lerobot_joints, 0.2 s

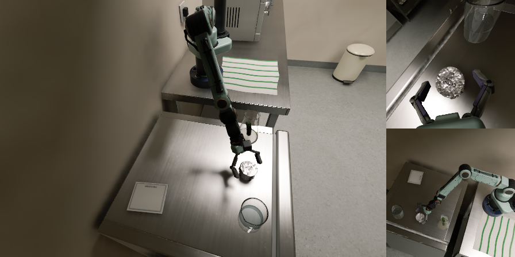R joints 37 70 20 88 -4 -10 144, 518 -152 39, 64 2 -77, 2 -100 0, 87. Camera 714 -428 621, -60 27 -76, 48 87 -7
{"j1.pos": 36.6, "j2.pos": 69.6, "j3.pos": 20.3, "j4.pos": 88.2, "j5.pos": -3.5, "j6.pos": -10.1, "j7.pos": 143.9, "grip.pos": 95}

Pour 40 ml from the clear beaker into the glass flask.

{"j1.pos": 36.8, "j2.pos": 65.0, "j3.pos": 22.3, "j4.pos": 86.9, "j5.pos": -0.2, "j6.pos": -7.1, "j7.pos": 148.5, "grip.pos": 100}
